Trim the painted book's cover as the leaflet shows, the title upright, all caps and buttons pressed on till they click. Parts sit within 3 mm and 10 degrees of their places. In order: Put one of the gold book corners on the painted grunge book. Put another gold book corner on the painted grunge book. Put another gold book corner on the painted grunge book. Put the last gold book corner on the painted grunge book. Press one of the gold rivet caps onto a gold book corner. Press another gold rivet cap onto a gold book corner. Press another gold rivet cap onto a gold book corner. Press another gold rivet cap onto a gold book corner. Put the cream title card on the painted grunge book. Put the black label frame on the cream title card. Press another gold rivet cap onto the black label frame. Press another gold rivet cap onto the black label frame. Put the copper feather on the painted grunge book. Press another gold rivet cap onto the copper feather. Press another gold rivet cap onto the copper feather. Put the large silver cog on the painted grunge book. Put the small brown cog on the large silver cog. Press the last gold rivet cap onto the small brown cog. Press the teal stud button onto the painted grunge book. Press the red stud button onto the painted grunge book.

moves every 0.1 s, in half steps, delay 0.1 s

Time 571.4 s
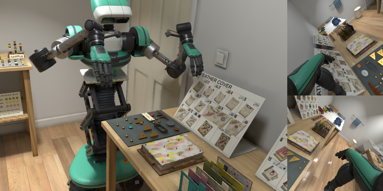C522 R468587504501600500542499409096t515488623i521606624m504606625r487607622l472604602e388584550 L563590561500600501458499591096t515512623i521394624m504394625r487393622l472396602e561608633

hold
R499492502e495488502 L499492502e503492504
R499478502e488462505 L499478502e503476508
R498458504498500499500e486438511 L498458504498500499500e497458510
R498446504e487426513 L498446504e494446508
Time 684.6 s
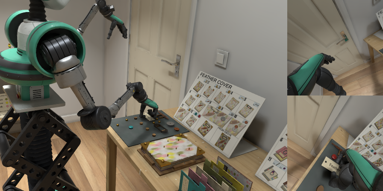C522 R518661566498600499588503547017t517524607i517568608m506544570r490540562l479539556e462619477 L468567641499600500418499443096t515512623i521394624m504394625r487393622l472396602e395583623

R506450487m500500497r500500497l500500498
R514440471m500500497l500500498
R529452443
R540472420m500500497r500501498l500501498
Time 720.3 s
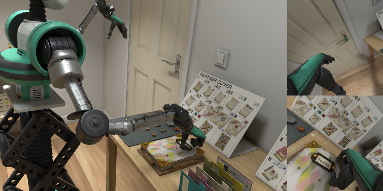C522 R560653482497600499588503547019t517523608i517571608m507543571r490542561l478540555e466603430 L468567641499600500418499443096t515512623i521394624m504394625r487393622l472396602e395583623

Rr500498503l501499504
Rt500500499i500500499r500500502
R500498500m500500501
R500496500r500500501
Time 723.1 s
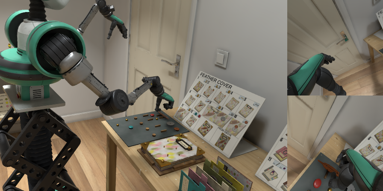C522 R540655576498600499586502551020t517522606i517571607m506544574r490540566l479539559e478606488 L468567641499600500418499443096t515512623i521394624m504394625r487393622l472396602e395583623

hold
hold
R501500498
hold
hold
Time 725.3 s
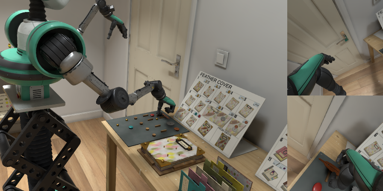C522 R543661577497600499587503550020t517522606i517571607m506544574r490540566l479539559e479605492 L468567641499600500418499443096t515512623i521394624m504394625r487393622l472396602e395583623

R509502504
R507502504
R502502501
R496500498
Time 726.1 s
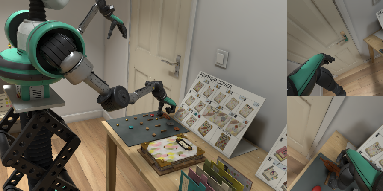C522 R544662577497600499587503550020t517522606i517571607m506544574r490540566l479539559e479604493 L468567641499600500418499443096t515512623i521394624m504394625r487393622l472396602e395583623

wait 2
Re487508507
Re480514512
hold
R501498498
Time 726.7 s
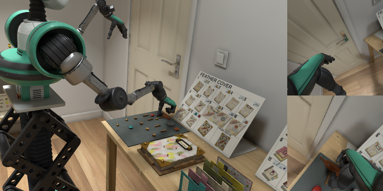C522 R543662577497600499587503550020t517522606i517571607m506544574r490540566l479539559e476606495 L468567641499600500418499443096t515512623i521394624m504394625r487393622l472396602e395583623

hold
hold
hold
hold
R500498496498508499500
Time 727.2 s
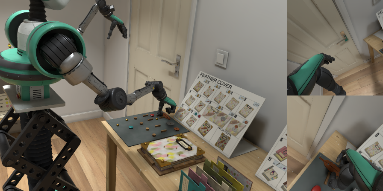C522 R544662577497600499587503550020t517522606i517571607m506544574r490540566l479539559e476606494 L468567641499600500418499443096t515512623i521394624m504394625r487393622l472396602e395583623

R501498489498514499500
R499500488500514500500
R500500491500510500500
R500504496
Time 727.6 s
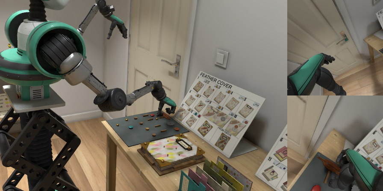C522 R544662575498600499590503543020t517522606i517571607m506544574r490540566l479539559e475607494 L468567641499600500418499443096t515512623i521394624m504394625r487393622l472396602e395583623

R499508497
R498510499
R500508500
hold
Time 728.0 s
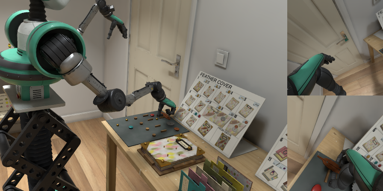C522 R544663575498600499591503541020t517522606i517571607m506544574r490540566l479539559e475607494 L468567641499600500418499443096t515512623i521394624m504394625r487393622l472396602e395583623

hold
hold
Rt500505500i500496501
hold
Ri500495500
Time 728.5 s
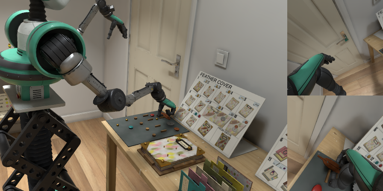C522 R544663575498600499591503542016t517525607i517569608m507544574r490540566l479539559e475607494 L468567641499600500418499443096t515512623i521394624m504394625r487393622l472396602e395583623

Ri501495500
Rt500497500i500499500
Rt500503498i501494498m500500499r500500499l500501499
Rt501509496i502490495m500500497r500500497l501500498
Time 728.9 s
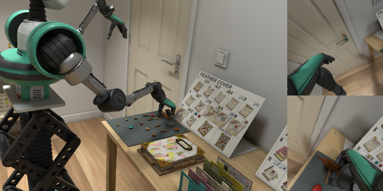C522 R544663575498600499591503541015t517525606i517566608m507544574r490540566l479539559e475607494 L468567641499600500418499443096t515512623i521394624m504394625r487393622l472396602e395583623

Rt502515494i503486493l501500497
R500494500m500500497r500500497l501500497
R500482500i502485493m500500497r500500497
R501458494m500500497l500500498
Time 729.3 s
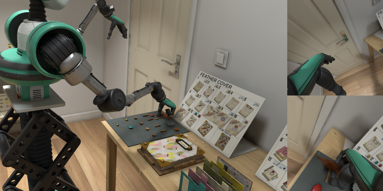C522 R544662575498600499591503542014t518526607i518566608m507544570r490540562l479539556e475607494 L468567641499600500418499443096t515512623i521394624m504394625r487393622l472396602e395583623

R500434482500496500500m500500497r500500497l500500498e518498464
R498428459500488500500e517506444
R497440431500478500500t500515494m500500497r500501497l500501498e510514422
R498462405500470500500
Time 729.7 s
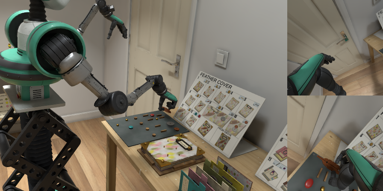C522 R543649567498600499587502548014t518525607i517566608m507544567r490540559l479539554e478608483 L468567641499600500418499443096t515512623i521394624m504394625r487393622l472396602e395583623

R499482386500464500500
R499494374499462502500t500515493m500500497r500501498l500501498
R498498371499460502500
R498498371499460502500
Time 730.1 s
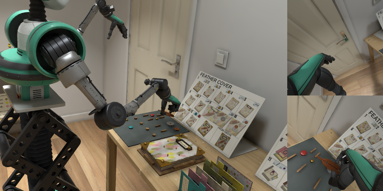C522 R543647543498600498572502569014t518525607i517566608m507544564r490541557l478541551e477609458 L468567641499600500418499443096t515512623i521394624m504394625r487393622l472396602e395583623

R498498371501460503500m500501499r500501499l500501499
R499498372501460503500
R500500370500460500500
R500500370500460500500
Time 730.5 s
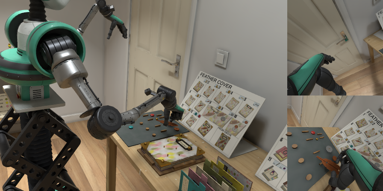C522 R542647516498600498550502587015t518525607i517566608m507545563r490542556l478542551e474601435 L468567641499600500418499443096t515512623i521394624m504394625r487393622l472396602e395583623

R499498372499462502500
R500498379499464502500e481462444
R499500390499466502500
R499506412501472503500
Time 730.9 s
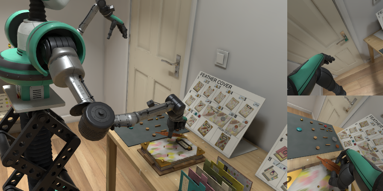C522 R541647492498600498525502597015t518525607i517566608m507545563r490542556l478542551e470593422 L468567641499600500418499443096t515512623i521394624m504394625r487393622l472396602e395583623

R502514438499482502500
R502520465499490502500
R501520485
R500516496
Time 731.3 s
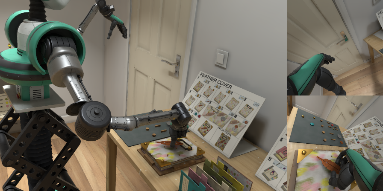C522 R541650483497600498516502599015t518525607i517566608m507545563r490542556l478542551e469592421 L468567641499600500418499443096t515512623i521394624m504394625r487393622l472396602e395583623

hold
R500500500
hold
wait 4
R501500498501500507500
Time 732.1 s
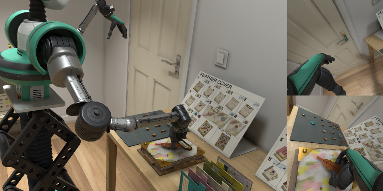C522 R541652483497600498516502599015t518525607i517566608m507545563r490542556l478542551e469593421 L468567641499600500418499443096t515512623i521394624m504394625r487393622l472396602e395583623

R501502498502498514500
R503508499503498517500
R503512499501498512500
R500514500
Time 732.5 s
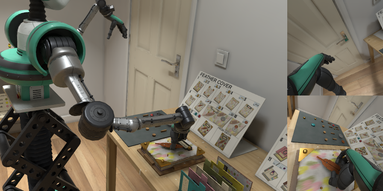C522 R541653483488599499515503599015t518525607i517566608m507545563r490542556l478542551e472594425 L468567641499600500418499443096t515512623i521394624m504394625r487393622l472396602e395583623

R498514499t499515492r499501500
R498510499
R500506500
hold
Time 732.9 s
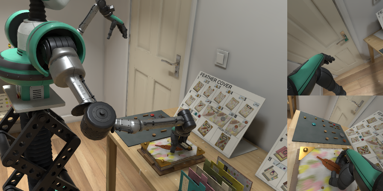C522 R541655483487599499515503599015t517526607i517566608m507545563r490543556l478542550e472594425 L468567641499600500418499443096t515512623i521394624m504394625r487393622l472396602e395583623

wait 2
Rt500508497i502492497
Rt500501500i500499500
Rt500499500i500501500
Rt499498500i499502500
Rt499497500i499503500
Rt499496500i499504500
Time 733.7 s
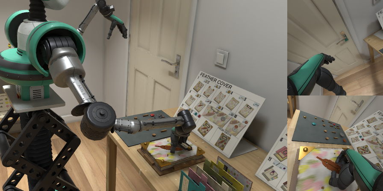C522 R541656483487599499515503599016t517525607i517568608m507545563r490543556l478542550e472595425 L468567641499600500418499443096t515512623i521394624m504394625r487393622l472396602e395583623

Rt500498500
Ri499503500
R500494500i500502500
R500482500
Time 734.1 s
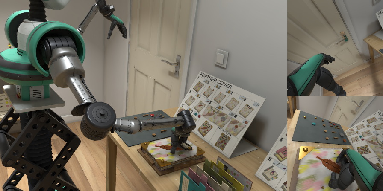C522 R541656483487599499515503599021t516522607i517571608m507545563r490543556l478542550e472594425 L468567641499600500418499443096t515512623i521394624m504394625r487393622l472396602e395583623

R496474504m500499503r500499502l500499502
R487478513500502500500m500499506r500499504l500499503
R468488529500504500500i500499500m500500507r501497505l501498506
R447494547501506498500t500501499m500500506r500499506l501499503
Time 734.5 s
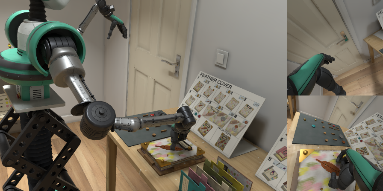C522 R539652485487599499516503599021t516522607i517572608m507544567r490542559l478541553e470593423 L468567641499600500418499443096t515512623i521394624m504394625r487393622l472396602e395583623

R425498565499508497500m500500506r500500504
R409500579499510497500r500501503l500500502
R402500587500512496500r500500502
R401500589500512496500r500500502
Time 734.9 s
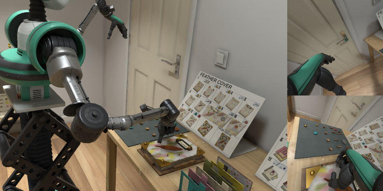C522 R524651499490599499522504597019t516523606i517571608m507544573r490541564l478540556e464594419 L468567641499600500418499443096t515512623i521394624m504394625r487393622l472396602e395583623

R400500588500512496500l500500502
R400500588500512496500r500499501
R400500588500512496500r500499501
R401498589500512496500l501500501e469560545
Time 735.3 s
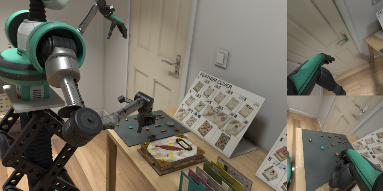C522 R506651515493600498530504595019t516523606i517571608m507544574r490541565l478540558e460598421 L468567641499600500418499443096t515512623i521394624m504394625r487393622l472396602e395583623

R406500585500512496500e461564554
R410506580500510496500e459562560
R426514566500508496500
R446530549501506498500
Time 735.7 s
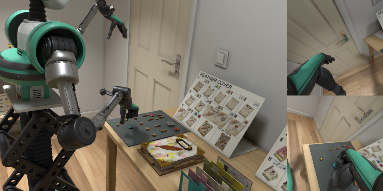C522 R485652535497600498538503592019t516523606i517571608m507544574r490540566l479540559e451613434 L468567641499600500418499443096t515512623i521394624m504394625r487393622l472396602e395583623

R470534529501504498500
R486530511
R495518502
hold
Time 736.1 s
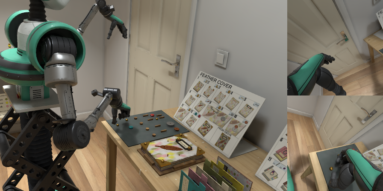C522 R479658540498600498541502591019t516523606i517571608m507544574r490540566l479540559e448616437 L468567641499600500418499443096t515512623i521394624m504394625r487393622l472396602e395583623

R500502500
hold
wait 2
R503502499500502500500t501504500i501495499
R503506499
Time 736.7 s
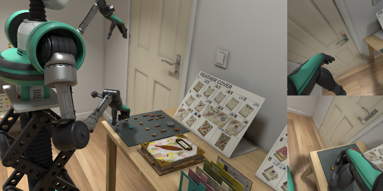C522 R479659540498600499541502591018t517523606i517570608m507544574r490540566l479540559e448616437 L468567641499600500418499443096t515512623i521394624m504394625r487393622l472396602e395583623

R503510499i501495500
R500514500t500503500i500497500
R500516500
R498518499t500502500
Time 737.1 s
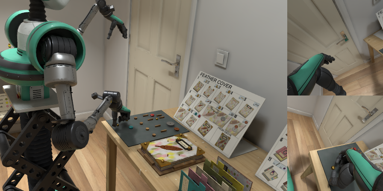C522 R479661540498600499541502591012t517528606i518565608m507544574r490540566l479540559e447616437 L468567641499600500418499443096t515512623i521394624m504394625r487393622l472396602e395583623

R500512500t500499499i500498499
R500508500t500504498i501493497m500500498r500501498l500500498
Rt500499500i500499500m500500501r500501500l500499500
Rt501505499i501496499m500500499r500500498l500500499
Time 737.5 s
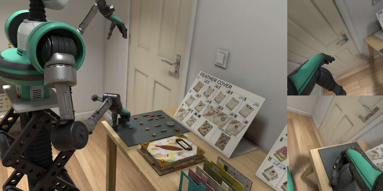C522 R479664540498600499541502591007t517530605i518561606m507544573r490540565l479540558e447617438 L468567641499600500418499443096t515512623i521394624m504394625r487393622l472396602e395583623

Rt500499502i499504502m500500502r500500501l500500501
hold
Rt500498501
hold
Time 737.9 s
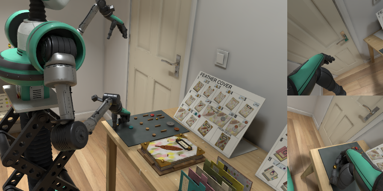C522 R479664540498600499541502591009t517530607i518564608m507544574r490541566l478539559e447617437 L468567641499600500418499443096t515512623i521394624m504394625r487393622l472396602e395583623

Rt500503500i500497500
Rt500505500i501495500
hold
Ri501495500
Ri500495500
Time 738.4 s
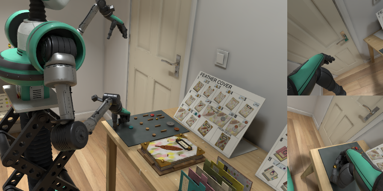C522 R479664540498600499541502591002t517534606i518560608m507544575r490541566l478539559e447617437 L468567641499600500418499443096t515512623i521394624m504394625r487393622l472396602e395583623

Rt500498500i500499500
Rt501503497i501495496m500500498r500500499l501500499
Rt501511494i502490493m500500497r500500497l501500497
R500498500t502516491i503486491
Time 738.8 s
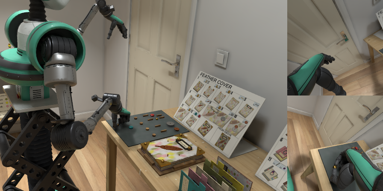C522 R479664540498600499541502591002t518534606i519557607m507544574r490541565l479539559e447617437 L468567641499600500418499443096t515512623i521394624m504394625r487393622l472396602e395583623

R500486500t502514492m500500497r500500497
R501470498t502516491i503485491m500500497r500500497l500500498
R507444490500502500500i503484491m500500497l500500498
R520426479499504502500t501516492m500500497r500500497l500501498
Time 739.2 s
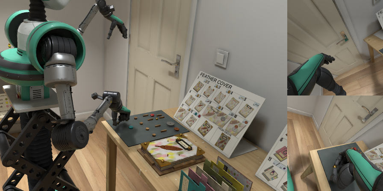C522 R480658540498600499542502591001t518535606i519558608m507544569r490540561l479540555e448616437 L468567641499600500418499443096t515512623i521394624m504394625r487393622l472396602e395583623

R538430456499510502500i503484490m500500497r500500497l501501498
R557448435498514499500
R573472418498518499500t502516491m500500497r500501497l500501498
R583488407500520500500
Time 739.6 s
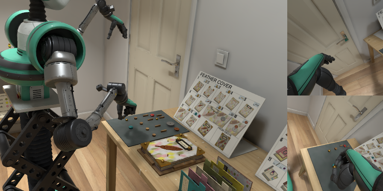C522 R491647527498600498550502586001t517535606i518557608m507544566r490541558l479541553e451609428 L468567641499600500418499443096t515512623i521394624m504394625r487393622l472396602e395583623

R585498402500520500500m500500497l500501498e490454444
R587500403498520499500e486460453
R587500403498522499500m500501498r499501499l500500499e487466464
R586500405498522499500e490472470
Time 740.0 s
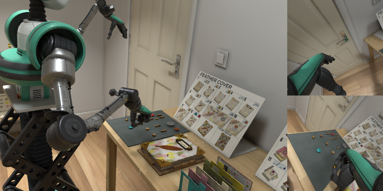C522 R508646507498600499563503578001t517535606i518557608m507544563r490541557l479542551e449601418 L468567641499600500418499443096t515512623i521394624m504394625r487393622l472396602e395583623

R579500410500518500500e492480480
R571500422500516500500e496486487
R551502443498514499500
R532506463
